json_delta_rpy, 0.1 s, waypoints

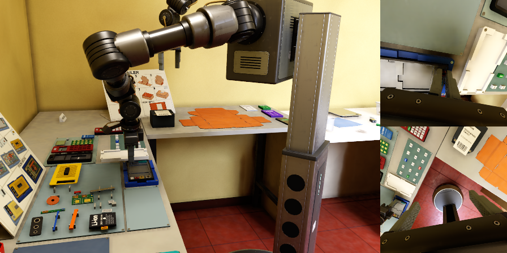R 526 -43 335, 0 0 -100, 0 -100 0, 110. L 429 328 34, 16 -16 -97, 70 -68 23, 9. Base. Camera -372 1175 476, 52 -81 -27, -84 -54 2

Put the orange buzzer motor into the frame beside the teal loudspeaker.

{"right": {"position": {"x": -0.3, "y": 0.5, "z": 0.2}}, "left": {"position": {"x": 0.0, "y": 0.1, "z": -1.1}, "rotation": {"roll": 0.5, "pitch": 0.3, "yaw": 0.0}, "grip": 0.00}, "base": {"forward": -0.1, "left": 0.0, "turn_left": 0.0}}
